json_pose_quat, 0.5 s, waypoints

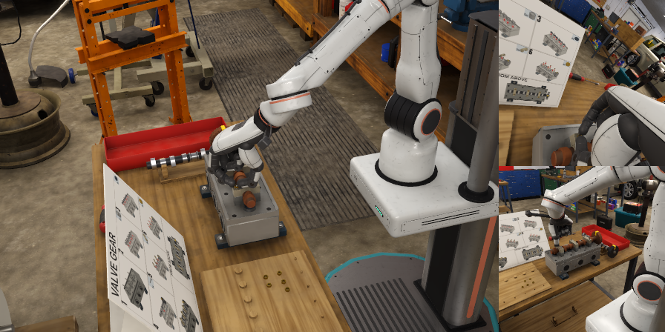R 559 86 153, -2 -1 -100, 80 -60 -1, 0, tips 24 54 155, 26 78 157, 9 64 90, -14 60 80, -31 59 73. Base. Camera 758 1172 958, -17 -81 -56, -97 24 -5
{"arm": {"position": [0.559, 0.086, 0.153], "rotation": [0.001, -0.894, -0.448, 0.010], "gripper": 0.000, "thumb": [0.024, 0.054, 0.155], "index": [0.026, 0.078, 0.157], "middle": [0.009, 0.064, 0.090], "ring": [-0.014, 0.060, 0.080], "little": [-0.031, 0.059, 0.073]}, "base": [0.000, 0.000, 0.000]}

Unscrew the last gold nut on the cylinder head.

{"arm": {"position": [0.562, 0.085, 0.153], "rotation": [-0.002, -0.725, -0.689, 0.004], "thumb": [0.026, 0.066, 0.149], "index": [0.028, 0.068, 0.152], "middle": [0.009, 0.064, 0.089], "ring": [-0.014, 0.061, 0.079]}}
